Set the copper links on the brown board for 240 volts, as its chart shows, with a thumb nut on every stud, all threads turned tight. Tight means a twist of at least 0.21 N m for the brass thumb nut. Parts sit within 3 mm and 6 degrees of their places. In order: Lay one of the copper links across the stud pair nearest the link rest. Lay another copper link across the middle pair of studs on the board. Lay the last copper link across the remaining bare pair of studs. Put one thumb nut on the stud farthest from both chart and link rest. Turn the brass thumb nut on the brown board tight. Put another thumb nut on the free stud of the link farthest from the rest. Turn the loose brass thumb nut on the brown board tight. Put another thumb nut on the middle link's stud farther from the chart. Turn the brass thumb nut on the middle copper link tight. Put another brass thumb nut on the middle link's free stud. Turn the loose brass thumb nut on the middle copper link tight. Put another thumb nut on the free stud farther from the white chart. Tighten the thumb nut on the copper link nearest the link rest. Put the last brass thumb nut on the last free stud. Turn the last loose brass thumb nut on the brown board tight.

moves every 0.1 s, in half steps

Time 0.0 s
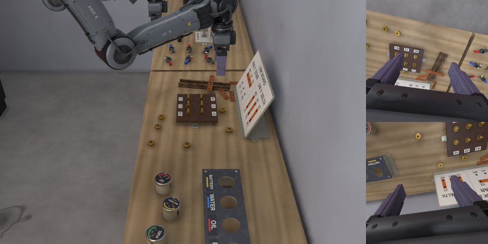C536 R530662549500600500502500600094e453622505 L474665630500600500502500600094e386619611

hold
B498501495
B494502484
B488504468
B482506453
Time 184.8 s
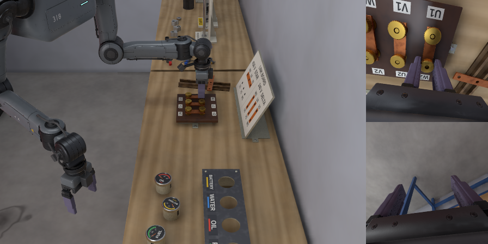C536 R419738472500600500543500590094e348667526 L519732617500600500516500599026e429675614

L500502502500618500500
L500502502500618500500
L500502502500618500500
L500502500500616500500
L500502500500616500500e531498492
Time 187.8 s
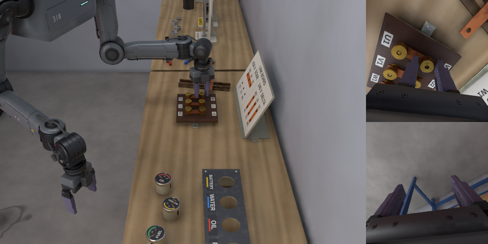C536 R419738472500600500543500590094e348667526 L519732617500600500591500541035e429675613

L500500500500384500500
L500498500500384500500
L500500500500382500500
L500500500502382500500
L500500500502382500500
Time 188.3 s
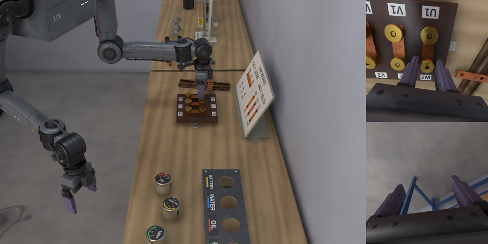C536 R419738472500600500543500590094e348667526 L519732617500600500503500600035e429675616

L500500500500384500500
L500500500498384500500
L502500500500382500500
L500500500500382500500
L500498502500382500500
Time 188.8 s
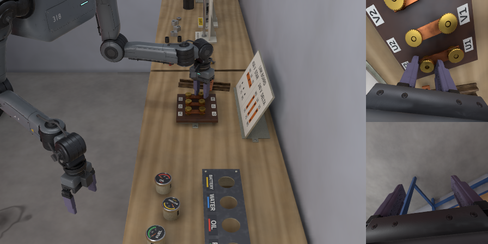C536 R419738472500600500543500590094e348667526 L519732617500600500417500556035e432675619

L500498500500382500500e531498512
L500500500500384500500
L500500500500384500500
L500500500500382502500e518498507
L500500500500382502500e507500505
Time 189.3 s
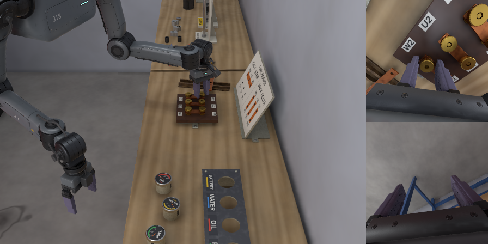C536 R419738472500600500543500590094e348667526 L519732617500600500413500450035e438674621

L498500500500382500500e502500502
L500500500500384500500e500502502
L500500500500392500500e500502500
L500500500500408500465e500500500
L500500500500444500500
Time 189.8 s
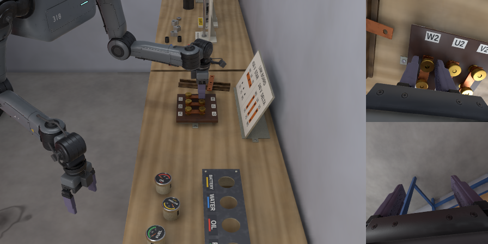C536 R419738472500600500543500590094e348667526 L519732617500600500509500400035e439674622

hold
hold
hold
hold
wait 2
L500500500500546500500
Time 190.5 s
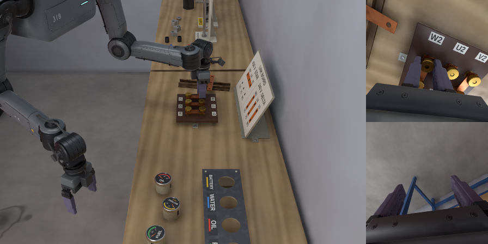C536 R419738472500600500543500590094e348667526 L519732617500600500517500402027e439674622

L500500500500594500500
L500500500500614500500
L500500500500616500500
L500500500500618500500
L500500500500618500500
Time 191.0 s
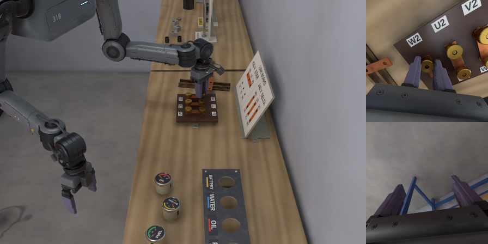C536 R419738472500600500543500590094e348667526 L519732617500600500425500433027e433675619

L500500500500616500500
L500500500500618500500
L500500500500618500500
L500500500500616500500
L500500500500616500500
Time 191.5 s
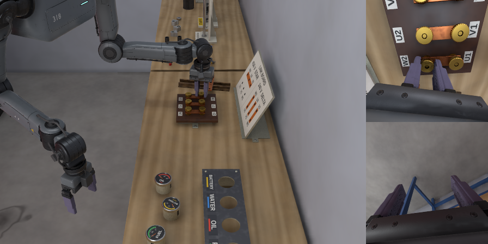C536 R419738472500600500543500590094e348667526 L519732617500600500407500538027e429675617

L500500500500618500500
L500500500500618500500
L500500500500618500500
L500500500500616500500
L500500500500618500500
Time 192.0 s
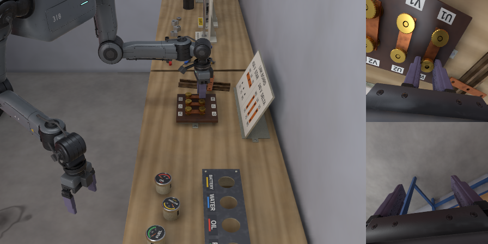C536 R419738472500600500543500590094e348667526 L519732617500600500493500600027e429675614

L500500500500618500500
L500500500500618500500
L500500500500616500500
L500500500500616500500
L500500500500618500500
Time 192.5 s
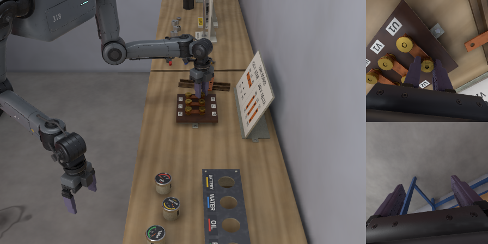C536 R419738472500600500543500590094e348667526 L519732617500600500587500550027e432675612

L500500500500618500500e529498490
L500500500500618500500
L500500500500616500500
L500500500500618500500e518498496
L500500500500618500500e504500501
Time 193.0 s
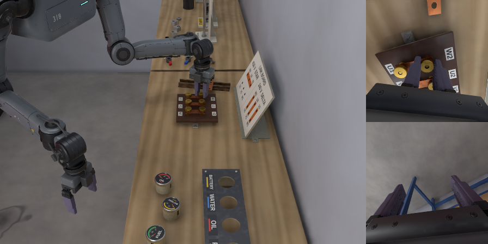C536 R419738472500600500543500590094e348667526 L519732617500600500582500443027e439674610

L500500500500618500500e500500502
L500500500500616500500e502500500
L500500500500608500500e498502500
L500500500500592500510
L500500500500556500508
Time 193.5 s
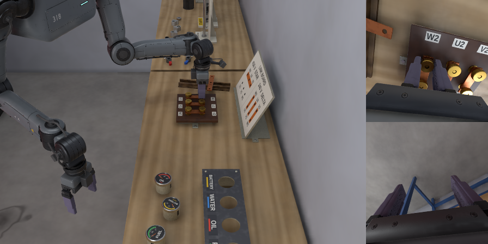C536 R419738472500600500543500590094e348667526 L519732617500600500494500400027e440674610

hold
hold
L500500500500492500500
L500500500500454500500
L500500500500412500500
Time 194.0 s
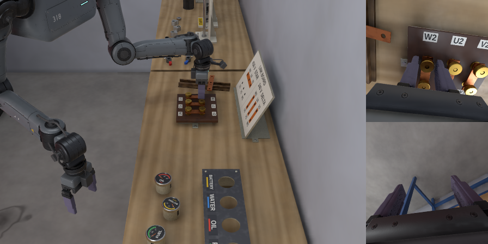C536 R419738472500600500543500590094e348667526 L519732617500600500501500400035e439674610

L498500500500390500500
L500500500500384498500
L500500500500382498500
L500500500500382500500
L500500500500384500500
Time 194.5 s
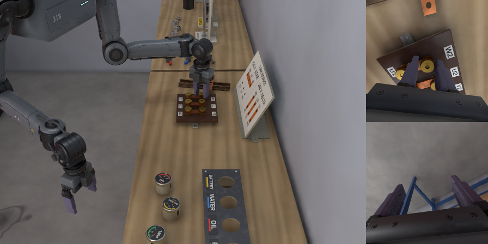C536 R418738472500600500543500590094e348667526 L519732617500600500589500455035e432675611

L500500500500384500500
L500500500500382500500
L502500500500382500500
L500500500500382502500
L500500500500384502500
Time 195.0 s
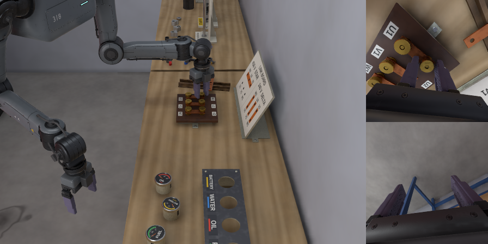C536 R419738472500600500543500590094e348667526 L519732617500600500580500560035e429675614

L500500500500384500500
L500500500502382500500
L500500500502382500500
L500500502500382500500
L500500500500382500500
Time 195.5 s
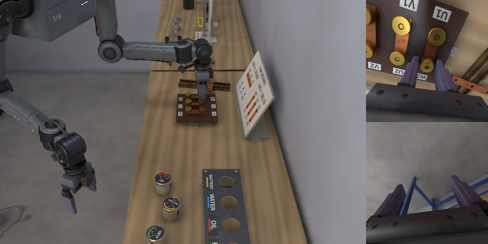C536 R419738472500600500543500590094e348667526 L519732617500600500492500600035e429675617

L500500500500384500500
L500500500500384500500
L500500500500382500500
L500500500500382500500
L500500500500384500500
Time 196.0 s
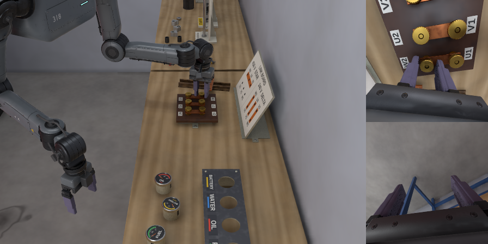C536 R419738472500600500543500590094e348667526 L519732617500600500403500525035e433675619

L500500500500384500500
L500498500500382500500
L500500500500382500500
L502500500500384500500e515498505
L500500500500382500500e502500502
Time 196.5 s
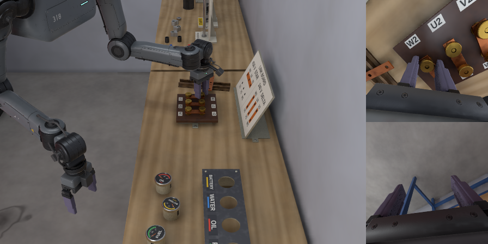C536 R419738472500600500543500590094e348667526 L519732617500600500435500424035e439674621

L498500500500384500500e498500500
L500500500500392500500e500500500
L500500500500408500465e502500502
L500500500500444500500
hold
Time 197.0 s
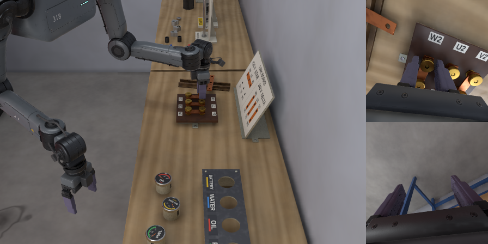C536 R419738472500600500543500590094e348667526 L519732617500600500517500401035e439674621

hold
hold
hold
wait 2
L500500500500544500500
L500500500500590500500
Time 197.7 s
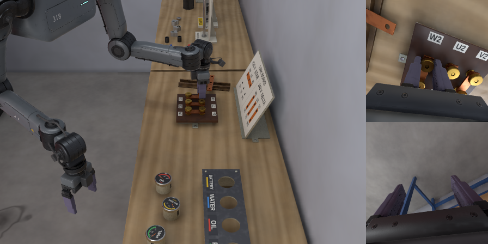C536 R419738472500600500543500590094e348667526 L519732617500600500505500400027e438674621

L500500500500610500500
L500500500500614500500
L500500500500614500500
L500500500500612500500
L500500500500612500500
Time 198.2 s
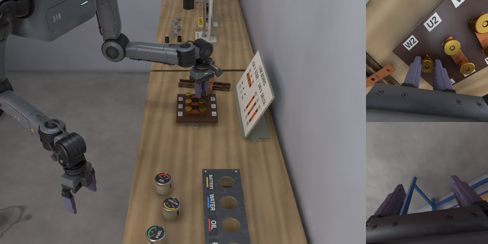C536 R419738472500600500543500590094e348667526 L519732617500600500415500447027e432675619

L500500500500614500500
L500500500500614500500
L500500500500612500500
L500500500500612500500
L500500500500614500500
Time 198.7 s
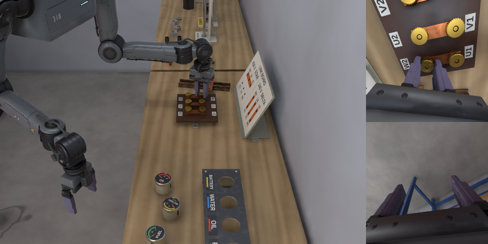C536 R419738472500600500543500590094e348667526 L519732617500600500409500540027e429675616

L500500500500614500500
L500500500500614500500
L500500500500614500500
L500500500500614500500
L500500500500612500500
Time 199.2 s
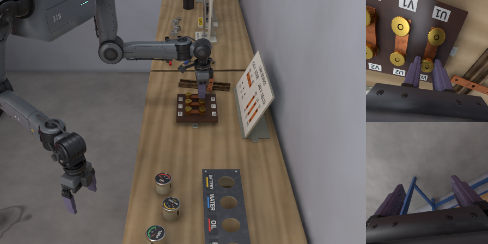C536 R419738472500600500543500590094e348667526 L519733617500600500494500600027e429675614

L500500500500612500500
L500500500500614500500
L500500500500614500500
L500500500500614500500e524498489
L500500500500612500500
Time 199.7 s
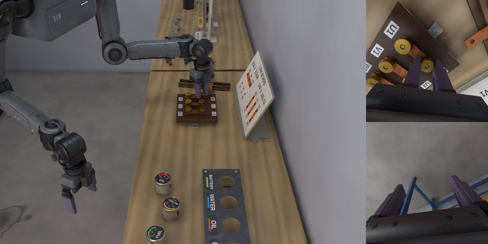C536 R419738472500600500543500590094e348667526 L519733617500600500590500543027e433675612

L500500500500612500500
L500500502500614500500
L500500502500614500500
L500500502500614500500e514498497
L500500500500614500500e502500500
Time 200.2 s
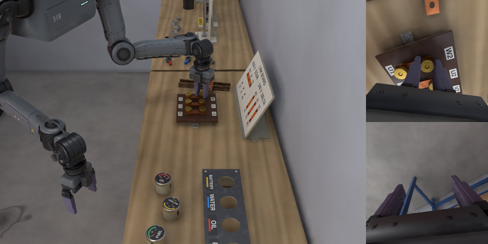C536 R419738472500600500543500590094e348667526 L519733617500600500581500441027e439674610

L500500500500612500500e498500502
L500500500500612500500e500500502
L500500500500612500500e500500500
L500500500500602500500
L500500500500584500500e504500499
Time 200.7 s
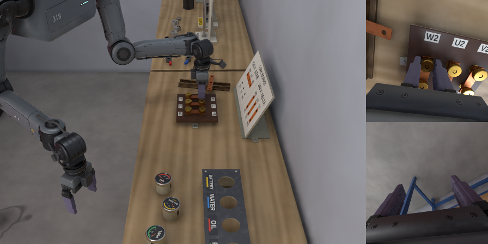C536 R418738472500600500543500590094e348667526 L519733617500600500491500400027e440674610

L500500500500560500500
L498500500500542500500
L500500502500524500500
hold
hold
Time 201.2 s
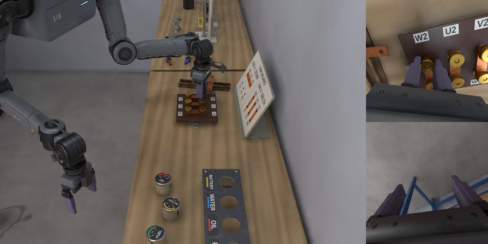C536 R419738472500600500543500590094e348667526 L519733617500600500459500409027e441674610

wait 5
L500500502500500500510
L500500502500500500508
hold
hold
hold
hold
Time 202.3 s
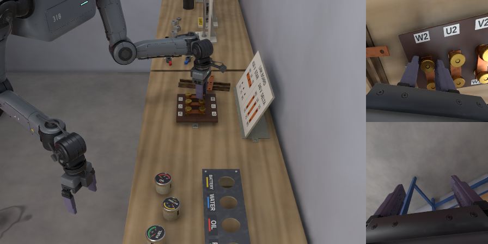C536 R419738472500600500543500590094e348667526 L519733617500600500459500409035e441674610

Le488502502
hold
Le478502504
Le475504507
L500500500e477502507
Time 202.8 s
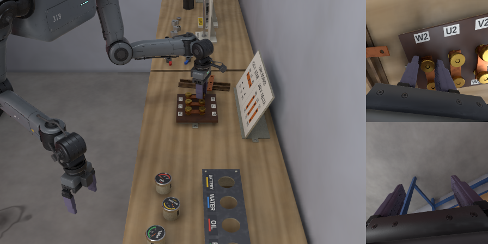C536 R419738472500600500543500590094e348667526 L519733617500600500459500409035e437675611

Le481502506
L500494500
L498490500
L498480500
L496472501500498500500e510496467
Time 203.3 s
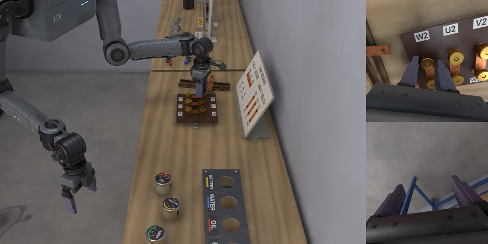C536 R419738472500600500543500590094e348667526 L519730617500600500459500409035e434675609

L487466498500480500500e507494456
L475466499500456500500e489494455
L457480501500434500500e461498471
L445496503500418500500e433502500
L451512502500410502500e424502528
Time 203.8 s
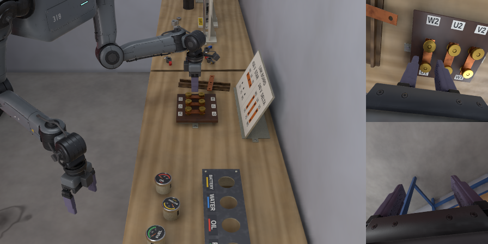C536 R419738472500600500543500590094e348667526 L510724618500600500505500400035e427674601

L465526501500410500500e439500541
L482532502500410500500
L492532500500410500500
L498524498500422500500
L500516500500438500500
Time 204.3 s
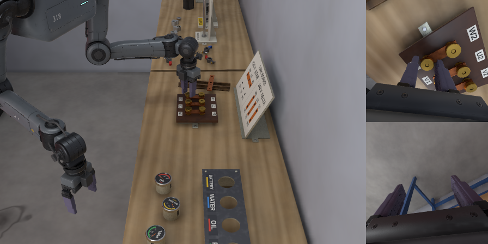C536 R419738472500600500543500590094e348667526 L505731618500600500577500436035e416674610

L500510500500460500500
L500504500500480500465
hold
hold
hold
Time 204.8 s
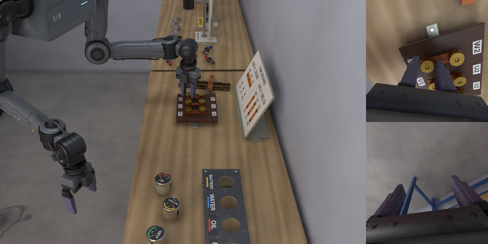C536 R419738472500600500543500590094e348667526 L505733618500600500588500453028e416674612

L500500500
hold
L500500500500504500500
L500500500500538500500
L500500500500582500500
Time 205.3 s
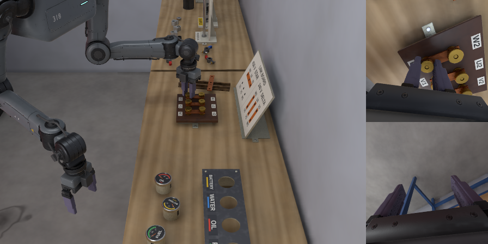C536 R419738472500600500543500590094e348667526 L505733618500600500577500436027e416674611

L500500500500600500500
L498500500500598500500
L498500500500580500500
L498500502500556500500
L500500502500530500500
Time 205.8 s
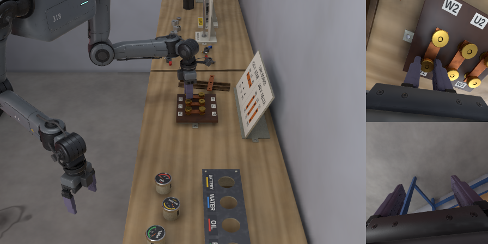C536 R419738472500600500543500590094e348667526 L505733617500600500516500401027e420674609

hold
hold
L498500502500502500510
L498500502500502500508
hold
